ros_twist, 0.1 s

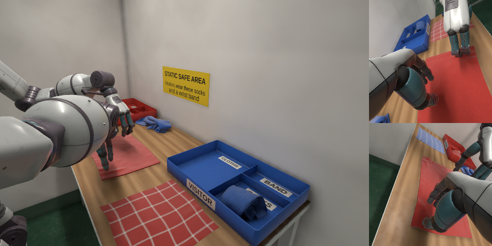R 436 -166 59, 0 0 -100, 29 96 0, 39, tips 21 28 153, 30 87 155, 6 88 155. L 549 -11 103, -1 0 -100, -37 93 0, 38, tips 21 -29 153, 30 -87 154, 6 -87 154. Base. Camera 298 -887 477, 54 76 -36, 82 -57 1

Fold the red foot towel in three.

right_twist: {linear: {x: -0.002, y: -0.006, z: -0.003}, angular: {x: 0.03, y: 0.07, z: 0.18}}
right_gripper: {position: 0.039}
right_thumb: {thumb_x: 0.000, thumb_y: 0.000, thumb_z: 0.000}
right_index: {index_x: 0.000, index_y: 0.000, index_z: 0.000}
right_middle: {middle_x: 0.000, middle_y: 0.000, middle_z: 0.000}
left_twist: {linear: {x: 0.078, y: -0.164, z: -0.013}, angular: {x: 0.00, y: -0.02, z: -0.44}}
left_gripper: {position: 0.038}
left_thumb: {thumb_x: 0.000, thumb_y: 0.000, thumb_z: 0.000}
left_index: {index_x: 0.000, index_y: 0.000, index_z: 0.000}
left_middle: {middle_x: 0.000, middle_y: 0.000, middle_z: 0.000}
cmd_vel: {linear: {x: 0.000, y: 0.000}, angular: {z: 0.00}}
